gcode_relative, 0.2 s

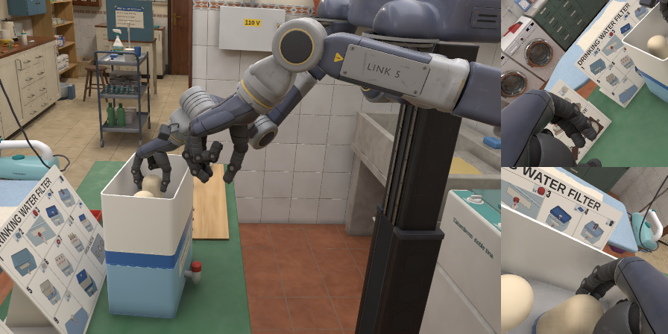R 531 -40 286, 0 1 -100, 90 -44 0, 43, tips 15 18 125, 24 75 126, 6 75 125, -10 41 58, -21 40 52. L 390 325 470, 0 -1 -100, -94 35 0, 20, tips 15 -30 124, 24 -65 126, 6 -65 126, -10 -40 66, -21 -39 59. Base. Camera 418 972 740, -11 -92 -37, -99 10 6

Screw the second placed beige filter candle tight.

T1 G91 G1 X1.0 Y0.8 Z0.5 A0.0 B-0.5 C-21.1 S28.1
T2 G91 G1 X0.0 Y0.0 Z0.0 A0.0 B0.0 C0.0 S19.9
